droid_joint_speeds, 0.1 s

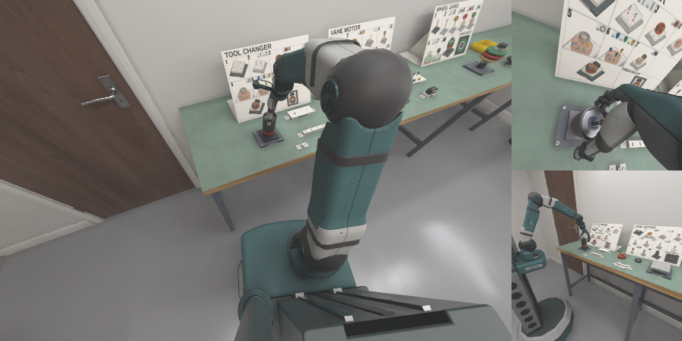R joints -3 18 101 43 19, 570 50 970, -31 18 -93, 91 -22 -34, 86, tips 15 -3 124, 24 97 126, 7 98 125. Torso joints 547. Base. Camera 8 166 1483, 52 -5 -85, -10 -99 0

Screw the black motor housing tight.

[-0.05, 0.55, -0.83, 1.04, -0.54, 0.18, 0.005, 0.048, 0.000, 0.000, -0.044, 0.001, 0.001, -0.054, -0.007, 0.000, 0.000, 0.000, 0.00]
